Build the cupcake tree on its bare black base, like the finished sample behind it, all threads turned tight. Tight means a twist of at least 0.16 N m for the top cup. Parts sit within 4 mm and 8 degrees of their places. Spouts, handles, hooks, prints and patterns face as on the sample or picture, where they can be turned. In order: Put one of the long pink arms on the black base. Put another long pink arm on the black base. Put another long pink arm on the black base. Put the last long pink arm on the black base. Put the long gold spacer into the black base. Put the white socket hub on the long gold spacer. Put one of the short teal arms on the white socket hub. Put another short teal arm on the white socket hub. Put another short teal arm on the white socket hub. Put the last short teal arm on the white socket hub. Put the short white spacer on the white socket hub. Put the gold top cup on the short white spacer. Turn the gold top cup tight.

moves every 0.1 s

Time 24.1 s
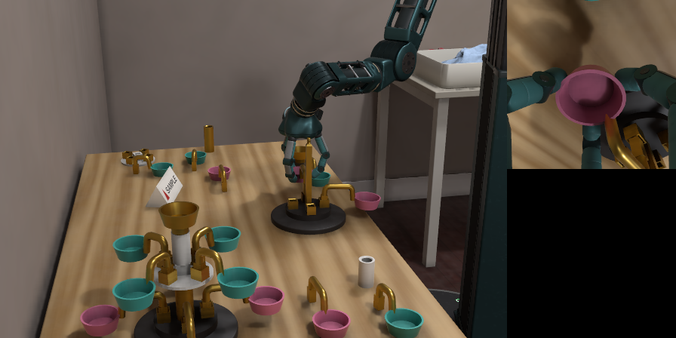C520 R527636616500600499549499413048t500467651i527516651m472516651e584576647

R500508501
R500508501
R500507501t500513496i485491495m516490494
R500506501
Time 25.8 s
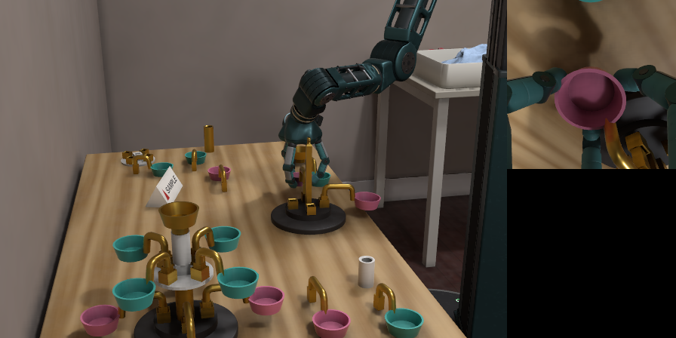C520 R527639617500600498548499412047t500467651i526515651m473516651e584576647

R500488500i486491494m515489494
R501488500i486491494m515489494
R500490500i486491494m515489494
R500493500i486491495m515489494
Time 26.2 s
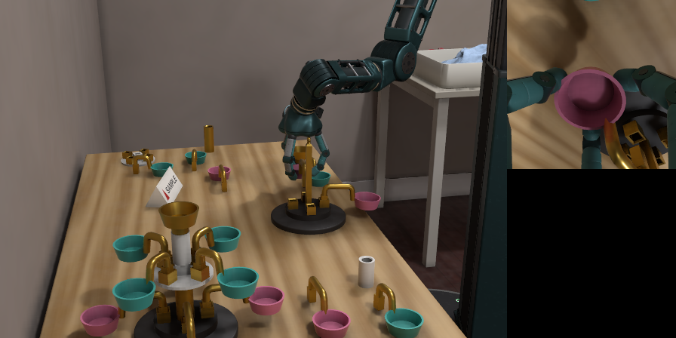C520 R527634617500600498548499412047t500467651i526515651m473516651e584576647

R500496500i486491495m515489494
Ri486491495m515489494
Ri486491494m515489494
Ri486491494m515488494
Ri486491494m515488494
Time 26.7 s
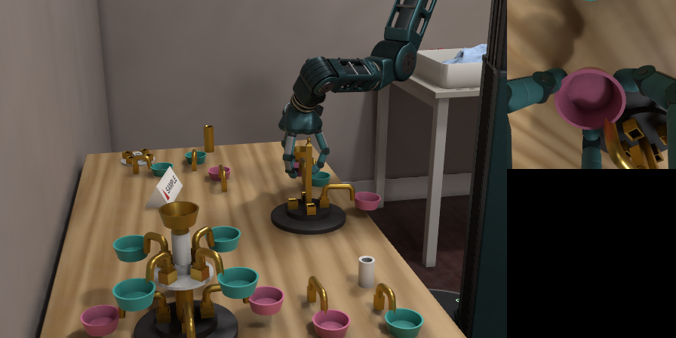C520 R527633617500600499548499412047t500467651i526515651m473516651e584576647

R500499500501499500500i486491494m514488494
R500499499503499500500i486490495m514488494
R500499499505499500500i487490495m514488494
R500500499506499499500i487490495m514488494
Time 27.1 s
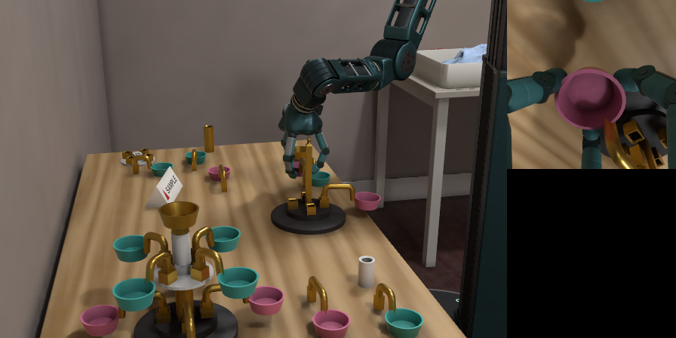C520 R527633616500600504549503413047t500467651i526515651m473516651e584576645

R500500498505499499500i486490494m514488494
R500499499504499500500i486490494m514488494
R501499500503500500500i486490494m514488494
Ri487490494m514488494
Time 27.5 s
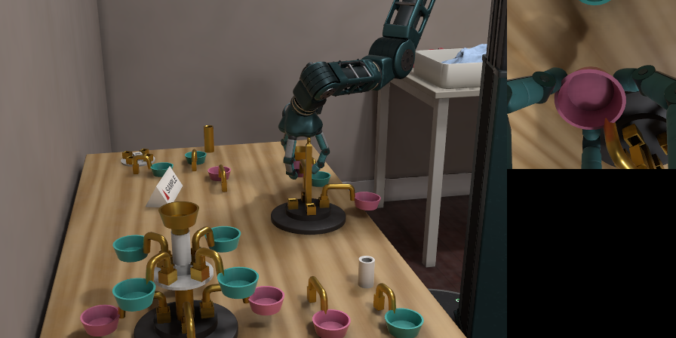C520 R527633616501600509550508414047t500467651i526515651m473516651e582574643

Ri487490494m514488494
Ri487490494m514488494
Ri487490494m514487494
R500501500i487490494m514487494
R500502500i487490495m514487494
R500503500i487490495m514487494
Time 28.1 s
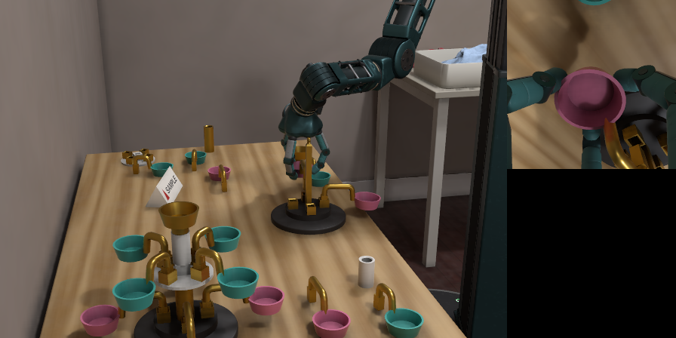C520 R527633616501600509550508414046t500467651i526515651m473516651e582574642

R499503500i487490495m514487494
R500504501i487490494m514487494
R500504501i487490494m514487494
R500504500i487490494m514487493
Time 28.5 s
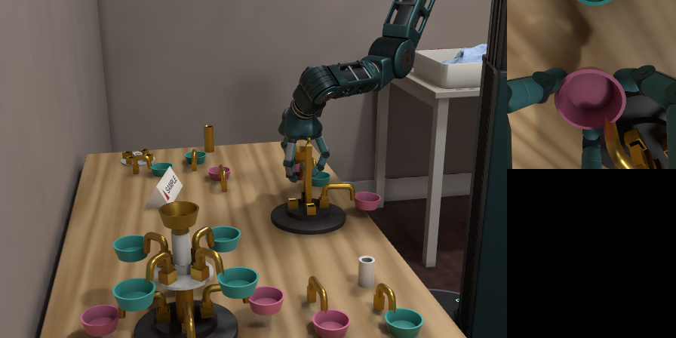C520 R527635616501600509550508414047t500467651i526515651m473516651e582574642

R500504500499499500500i487490494m514487493
R500506500i487490494m514487493
R500508500i487490495m514487494
R500508500i487490494m513487494
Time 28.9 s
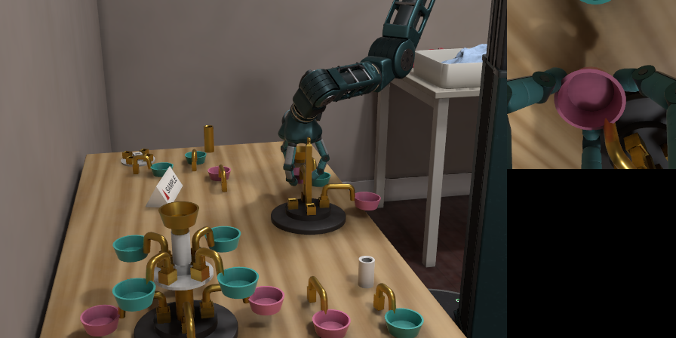C520 R527637616501600508551507414046t500468651i526515651m473516651e582574642

R500508501i487490494m513487494
R500507501i487490495m513487494
R500506501i487490495m513486494
Ri487490495m513486494
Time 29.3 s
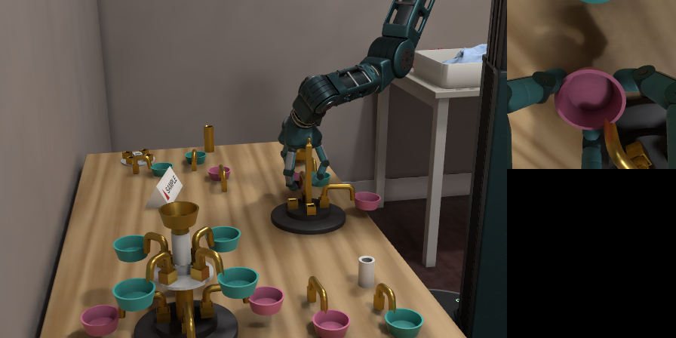C520 R527640616501600508551507414046t500468651i526515651m473516651e582574642

Ri487490495m513486494
Ri487490495m513486494
Ri487490495m513486494
Ri488490495m514488494
Rt500506498i494495498m506494498
Rt500499500i500500501m500500501
R500499500i501500500m499500500
Rt500498500i501501500m499501500
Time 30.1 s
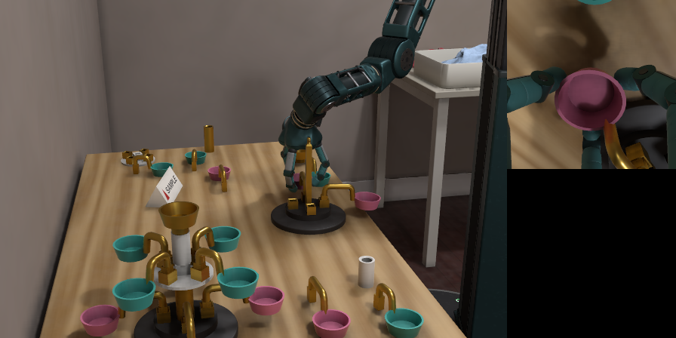C520 R527641616501600508551507414050t500466652i527516652m471517652e582574642

R500498500t500498500i502501499m499501499
R500498500t500497500i503502500m498501500
R500498500t500491500i509505500m492505500
Rt500492501i509505501m490506501
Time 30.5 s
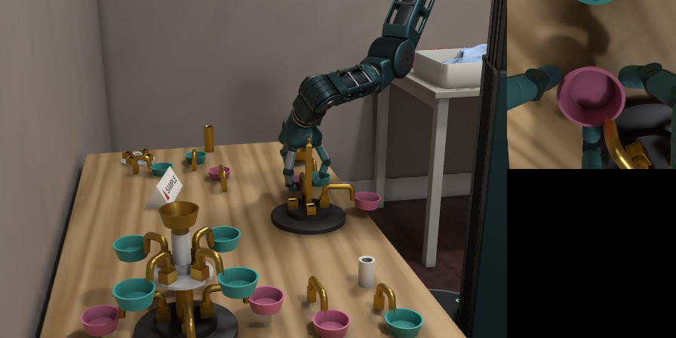C520 R527640616501600508551507414062t500460652i533519652m466520652e582574642

Rm492504501
Rm497502500
Rt500499500
R500493500m501499500
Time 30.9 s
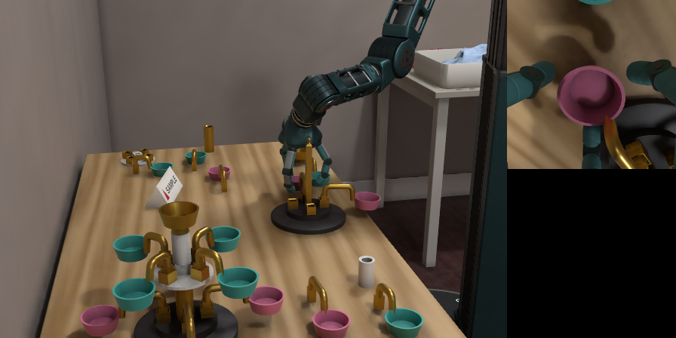C520 R527640616501600508551507414072t500456652i538522652m461523652e582574642

R500483500
R499473502498502501500
R498466504494505502500
R504466509494502503500
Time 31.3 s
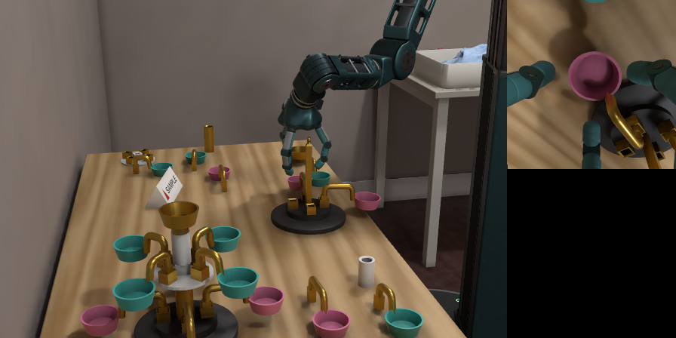C520 R526628617498600503547503412071t500456652i538522652m462522653e583575644

R514473513496494504500
R520482513500490505500
R521489512503491505500
R515494508504495503500
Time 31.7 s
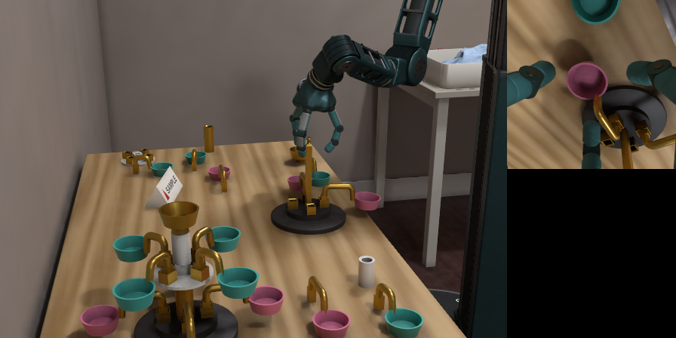C520 R534621622491600503557507418071t500456652i538522652m462522653e592581652

hold
hold
hold
R500500500
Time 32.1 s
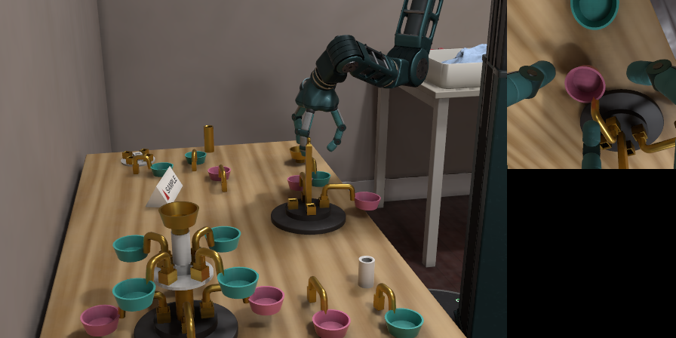C520 R535620623491600504557509418071t500456652i538522652m462522653e594581652

B500500501
B500500506
B500500515
B500500526
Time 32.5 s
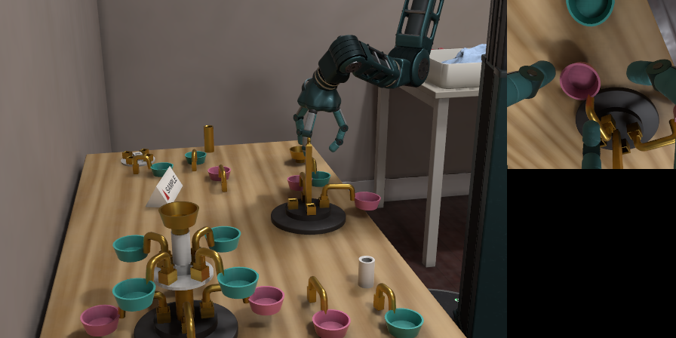C520 R536620620491600504559508420071t500456652i538522652m462522653e594581652

R500500499500499500500 B500500536
B500500546
R501500499 B500500555
B500500562
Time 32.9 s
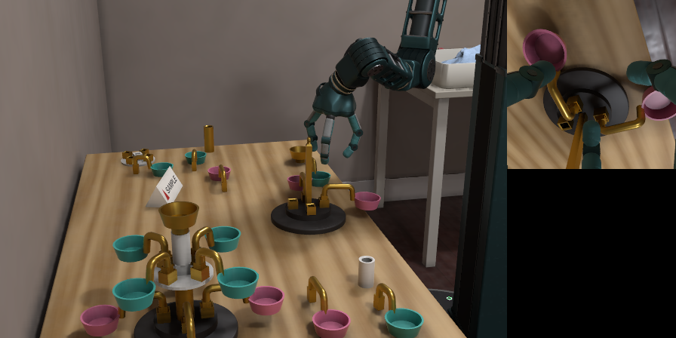C520 R544620607491600503570508430071t500456652i538522652m462522653e597581647

B500500569
B500500574
B500500579
B500500581
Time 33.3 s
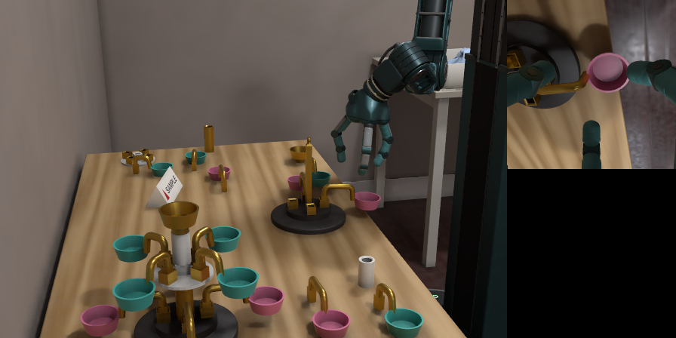C520 R558620591490600501582508444071t500456652i538522652m462522653e603581639

R501500500 B500500583
B500500584
B500500584
B500500582
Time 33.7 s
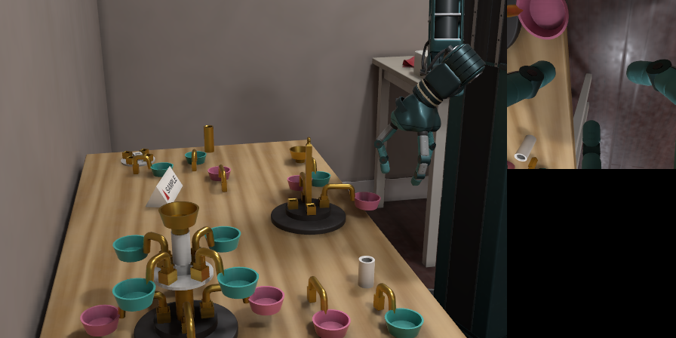C520 R583620573490600498594509468071t500456652i538522652m462522653e612581633

B500500578
B500500573
B500500566
B500500559
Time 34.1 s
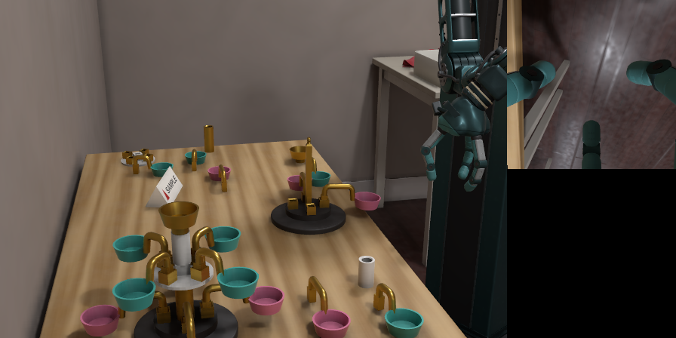C520 R604620565491600496599509488071t500456652i538522652m462522653e620581629

R499500500 B500500551
B500500542
B500500533
B500500523
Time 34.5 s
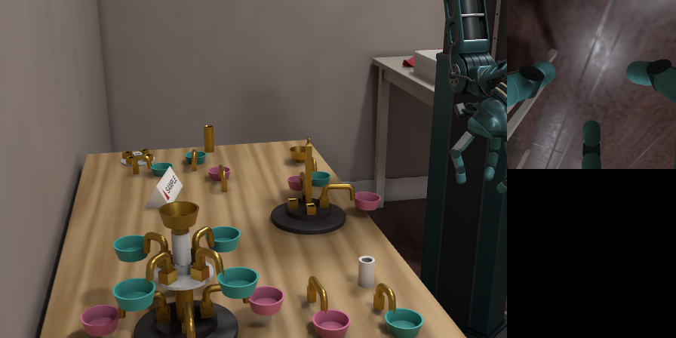C520 R617621562491600495600509500071t500456652i538522652m462522653e626581628

B500500512
R499499500 B503500503
B510500499
B521500497
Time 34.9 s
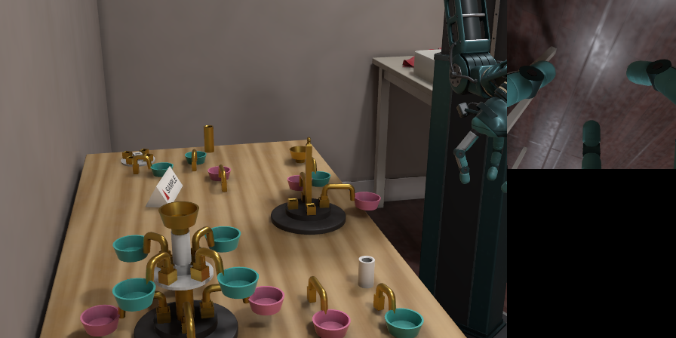C520 R617620561491599495600509501071t500456652i538522652m462522653e626581626

B533500496
B544500494
B553500493
B560499492
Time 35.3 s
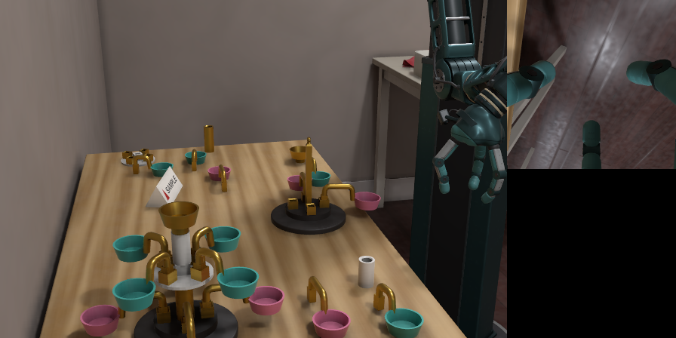C520 R601620547491600495600509500071t500456652i538522652m462522653e614581614

B565499492
B568499493
R499501500 B569500494
B568500493
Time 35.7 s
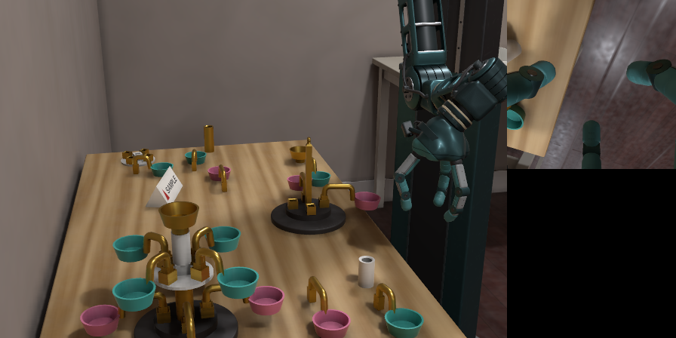C520 R581620529491600495600508498071t500456652i538522652m462522653e593581594

B565500493
B559500492
B552500493
B543500494
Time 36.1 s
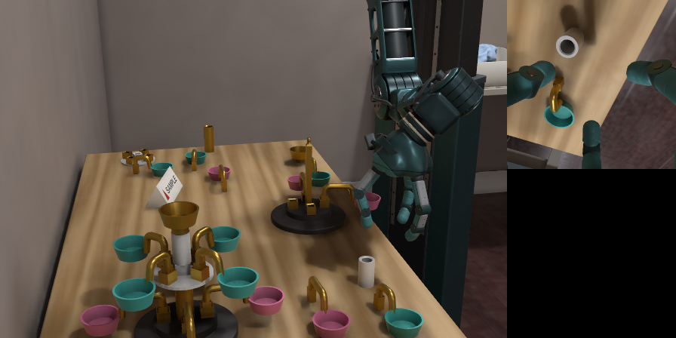C520 R559621510492600496600508495071t500456652i538522652m462522653e574581577

B533500496
B522500497
B511500499
hold
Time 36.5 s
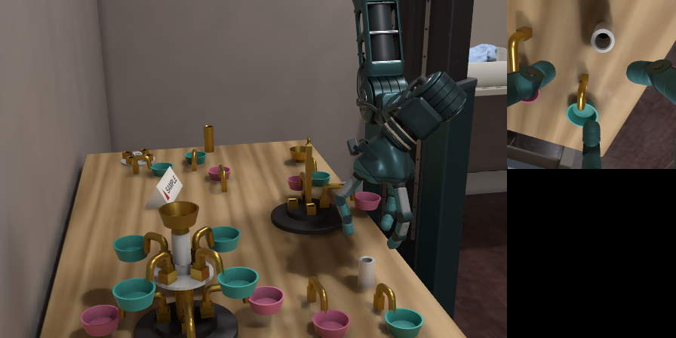C520 R552621505492600496600508495071t500456652i538522652m462522653e566581570

hold
hold
hold
hold
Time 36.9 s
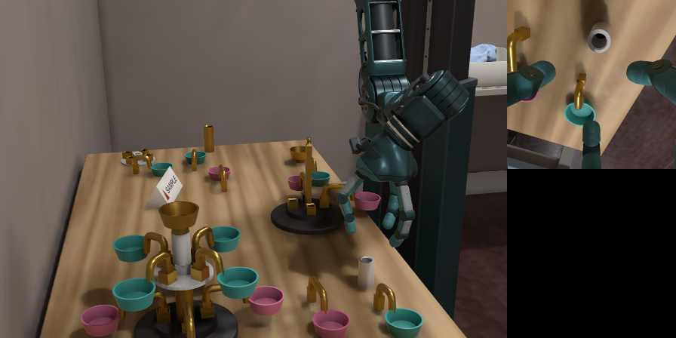C520 R553620506491600496599509495071t500456652i538522652m462522653e566581570

hold
hold
hold
R498503492501503499500
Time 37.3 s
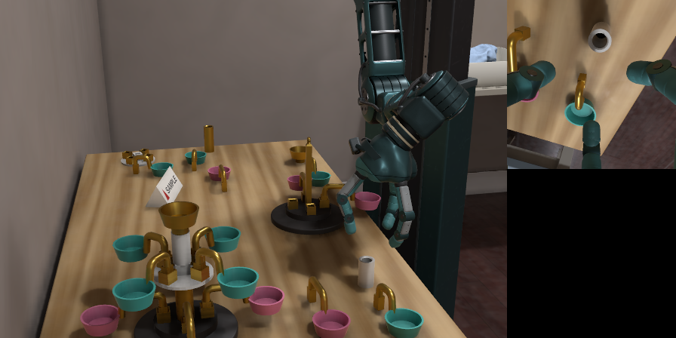C520 R553621505491600496599508495071t500456652i538522652m462522653e566581570

R494507481502508497500
R490511469502514495500
R487513464502520494500
R486513462501527493500
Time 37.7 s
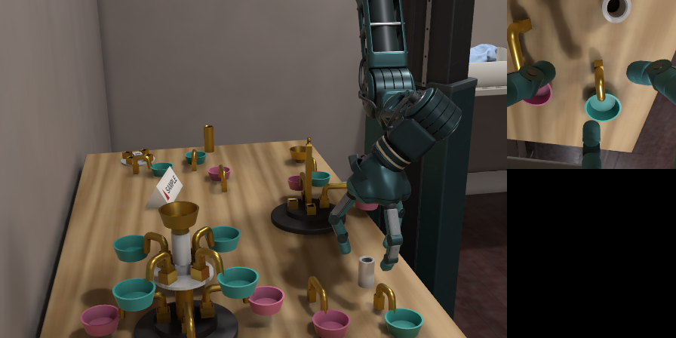C520 R549625495497600500597503477071t500456652i538522652m462522653e564575556

R486510465499532493500
R487508472497535494500
R489506479496537495500
R491505486495537496500
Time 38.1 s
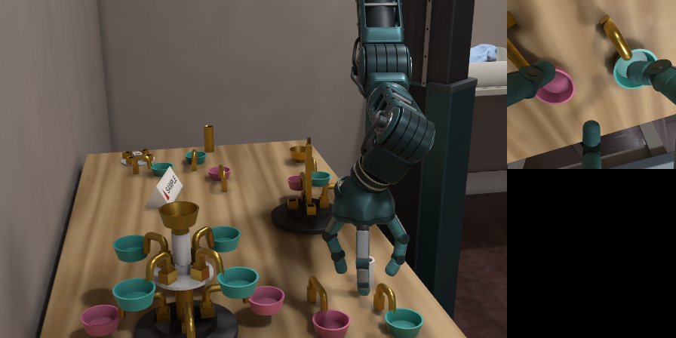C520 R544629481506600495570492429071t500456652i538522652m462522653e558560538

R492504489495537497500
R494503492495537498500
R494502493496538499500
R495502495496538499500
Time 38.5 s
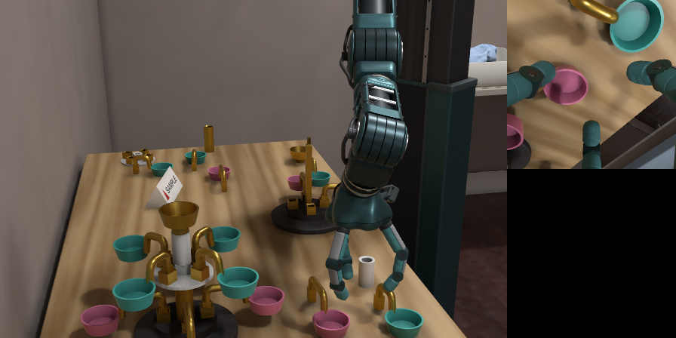C520 R541630478503599487529486405071t500456652i538522652m462522653e553553532

R494500496497538498500
R495500498498537498500
R495498498499537498500
R496498499500538498500
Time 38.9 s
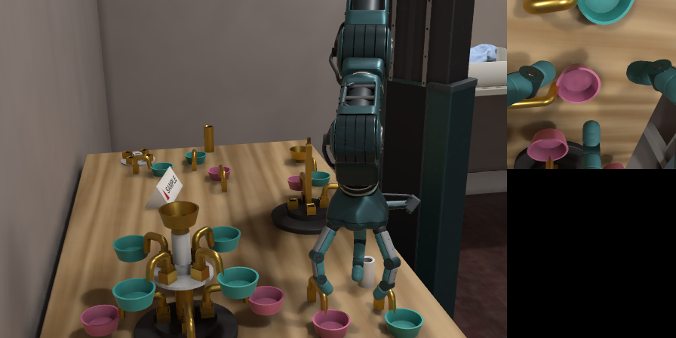C520 R539630477496599484469483406071t500456652i538522652m462522653e549551532

R495498499500538498500
R496498499501537498500
R495498500502538498500
R495497499502538498500
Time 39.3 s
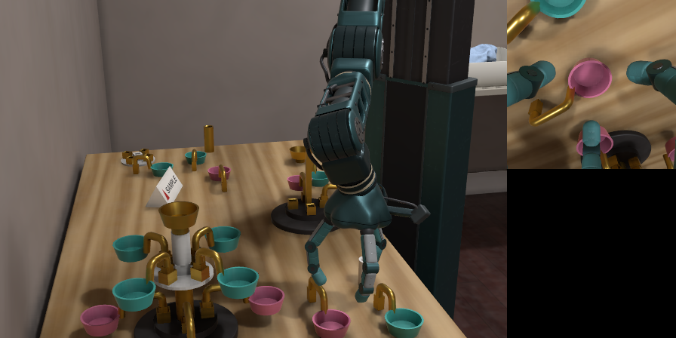C520 R537629476491599489424486436071t500456652i538522652m462522653e545552533

R495498500502538498500
R495498499501537498500
R495499499501538498500
R495500499501538498500
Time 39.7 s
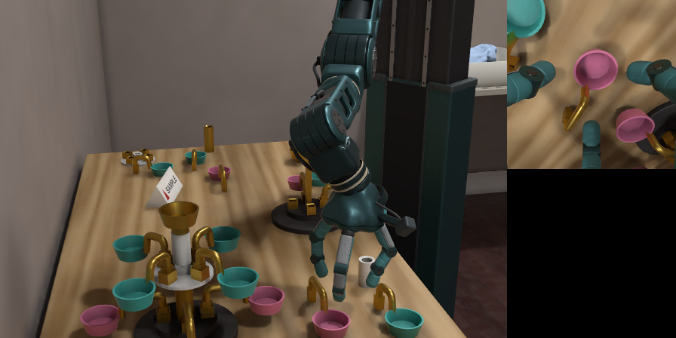C520 R535628476490599497402490485071t500456652i538522652m462522653e543556537

R495501500502537497500
R495501500501537497500
R494502499500538497500
R495504500499538497500
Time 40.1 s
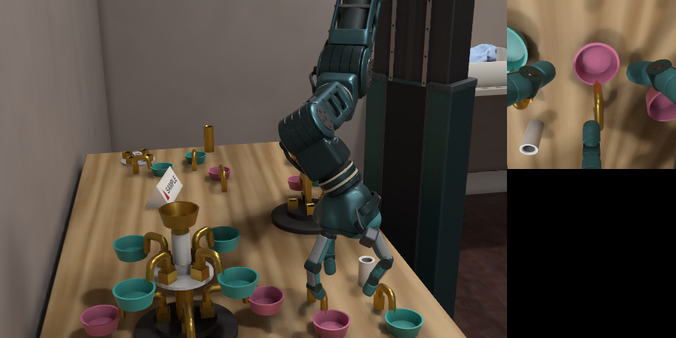C520 R533628476494600502405493531071t500456652i538522652m462522653e542561542

R495505500498536497500
R495506501498532497500
R495506500498527497500
R497506500498519498500
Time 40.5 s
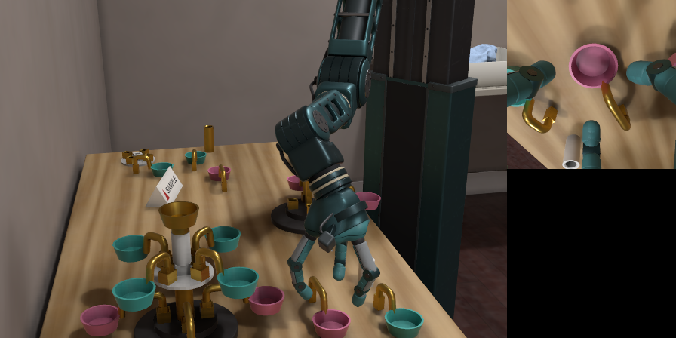C520 R531631476499600501430498571071t500456652i538522652m462522653e542567549

R498505500498511499500
R499502500499505500500
hold
hold
hold
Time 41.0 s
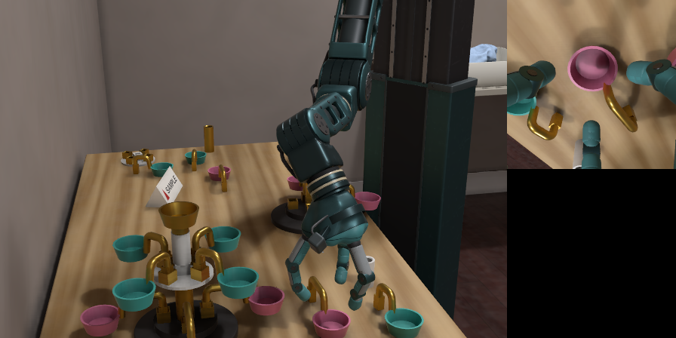C520 R531632476500600500438500578071t500456652i538522652m462522653e543569551

R500504501
R500508501
R500514501
R499517501
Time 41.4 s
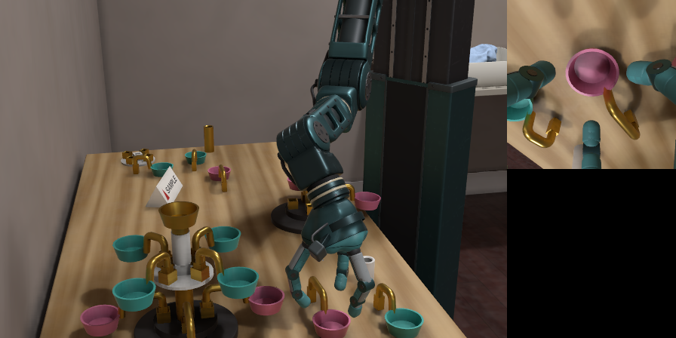C520 R531636476500600500438500578071t500456652i538522652m462522653e543569551

R499520501
R500521500
R500519500
R500516500
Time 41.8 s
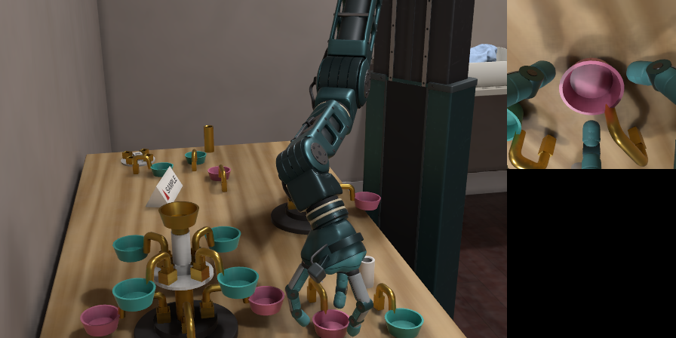C520 R531644476500600500438500578071t500456652i538522652m462522653e542568549

R500510500
R500506500
hold
hold
hold
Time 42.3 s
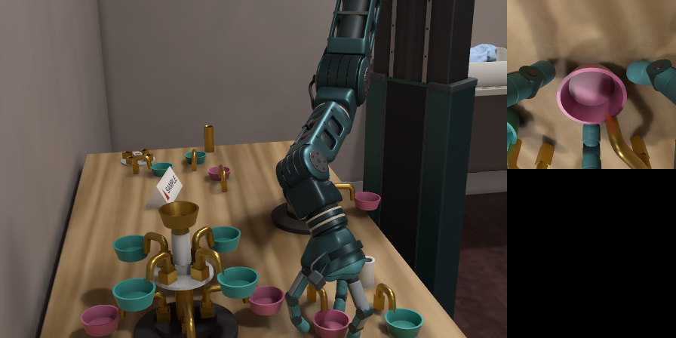C520 R531647476500600500438500578071t500456652i538522652m462522653e542566548

Rt500505500i495497500m505497500
Rt500511500i490494500m510494500
Rt500512500i490494500m511494500
Rt500512500i491495500m510494500
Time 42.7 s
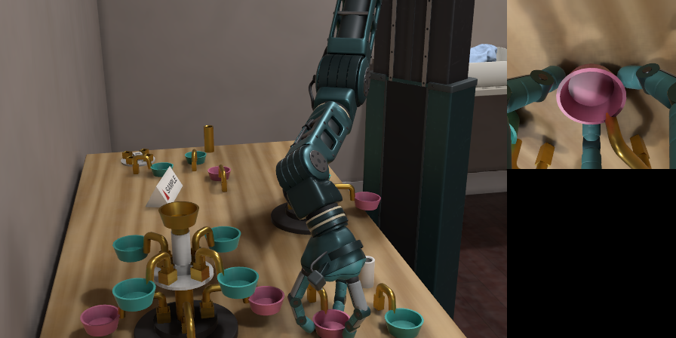C520 R531647476500600500438500578053t500465652i530517653m470518653e542566548

Rt500504499i495497498m505497498
Rt500508497i488493495m512493495
Rt500513494i481489491m519489491
Rt500514495i481489492m519489492
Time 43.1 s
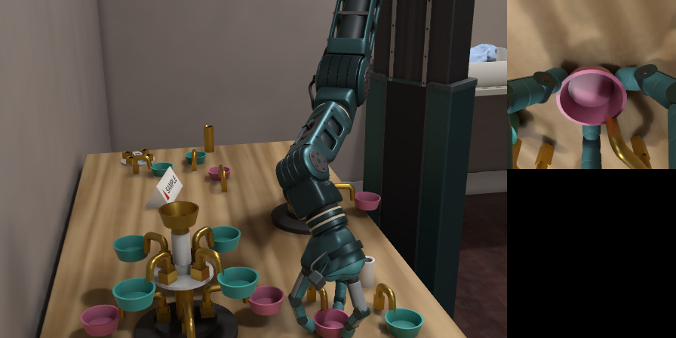C520 R531647476500600500438500578048t500468652i528516652m472516652e542566548

hold
hold
R500490500
R500479502500499500500
R500469508501494500500
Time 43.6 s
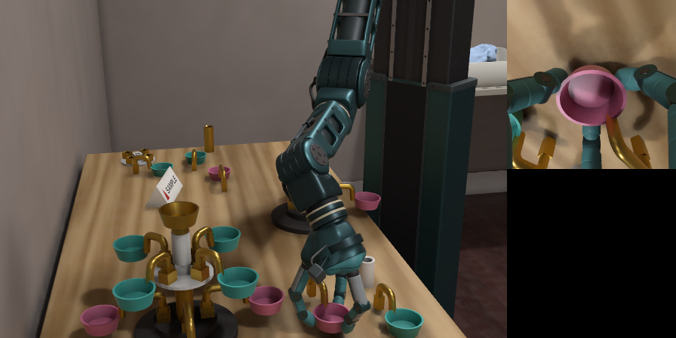C520 R531643476500600500437500578048t500468652i528516652m472516652e542568550

R499464517501489500500
R491469528501491500500
R483479536501497500500
R480489532501502499500
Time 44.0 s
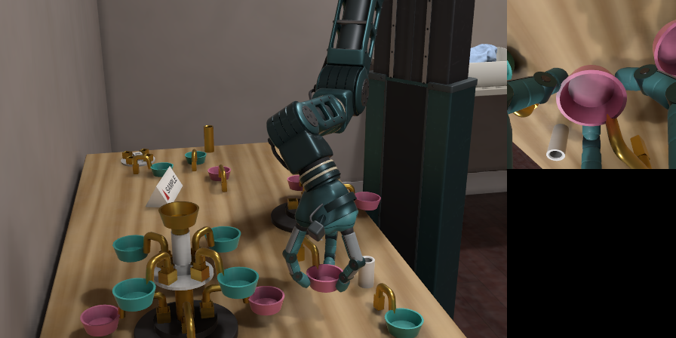C520 R528630487500600500429500571048t500468652i528516652m472516652e543574559

R483496523500504499500
R490499512
hold
hold
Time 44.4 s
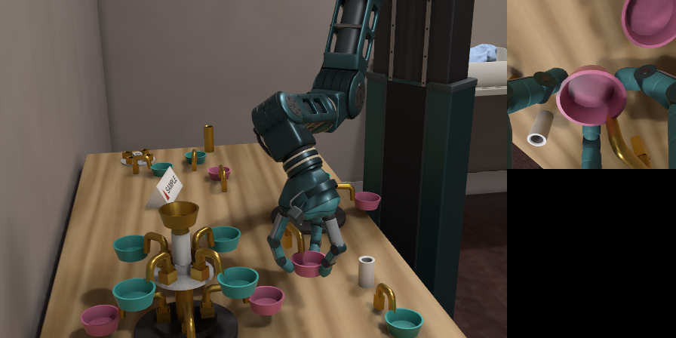C520 R523629493501600500432501573048t500468652i528516652m472516652e542577564

R500500499
B499500499
B492500494
B480500484
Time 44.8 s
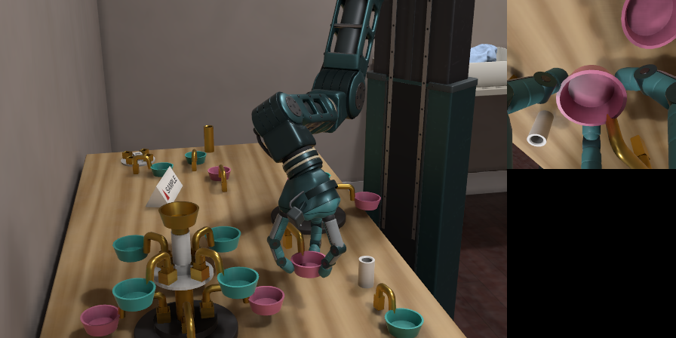C520 R523629494501600500432500573048t500468652i528516652m472516652e542576565

B465501471
R502497504500501500500 B452502461
B443502454
B439503452
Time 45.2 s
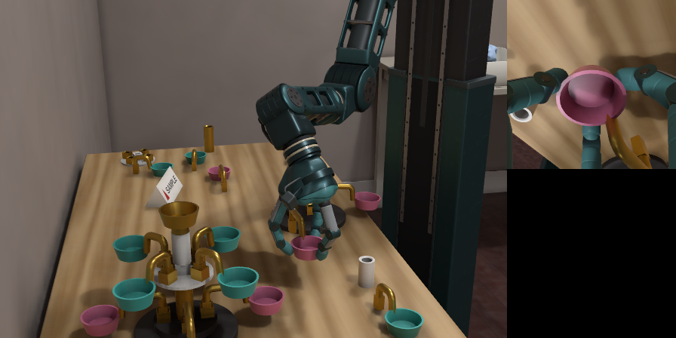C520 R525629512501600500441500581048t500468652i528516652m472516652e551576580

B438503451
B442502454
B450502461
B461501468
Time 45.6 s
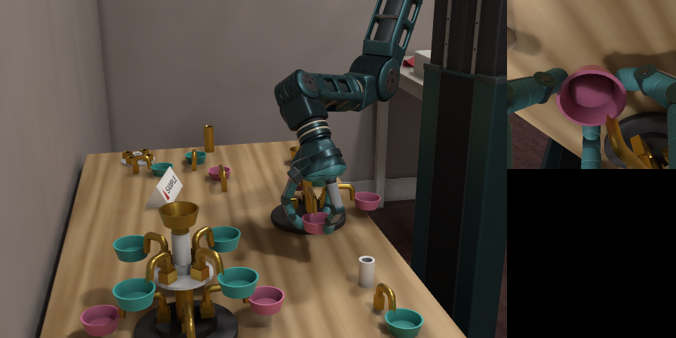C520 R531629535501600500452500588048t500468652i528516652m472516652e566576599

B474501480
R498502498 B489500492
R498502497
hold
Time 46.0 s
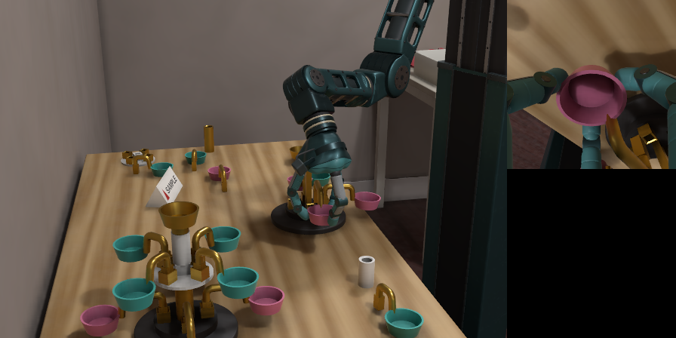C520 R533629542501600500455501590048t500468652i528516652m472516652e570576604

hold
hold
Ri482491493m519490492
hold
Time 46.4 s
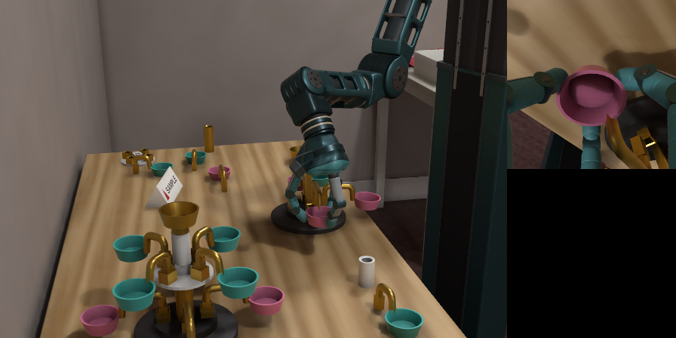C520 R533629541501600500455500589048t500468652i528516652m472516652e570576604

hold
hold
hold
hold
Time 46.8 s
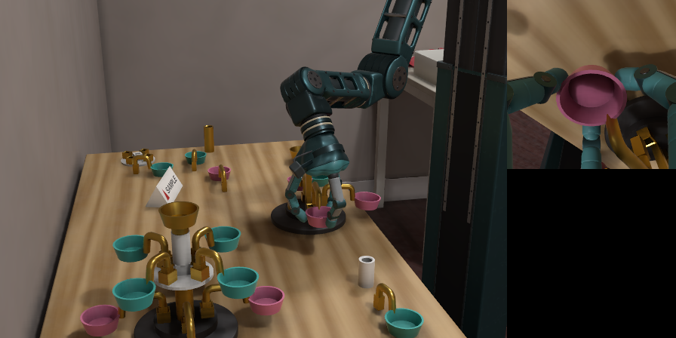C520 R532629541501600500455500590048t500468652i528516652m472516652e570576604

R500500512500499501500
R499502523500497501500
R499507526
R499509522501498500500
